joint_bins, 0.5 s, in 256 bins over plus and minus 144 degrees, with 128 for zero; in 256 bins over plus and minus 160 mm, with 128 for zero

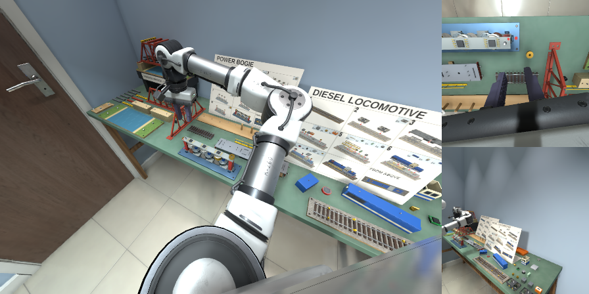R joints 48 108 -81 92 -71 98 -103, 762 9 157, 0 0 -100, 51 86 0, 30. Torso joints 521. Base. Camera 247 -19 512, 66 -16 -73, -23 -97 0

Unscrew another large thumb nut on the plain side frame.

136 131 128 136 131 125 174 69 129 128 128 128
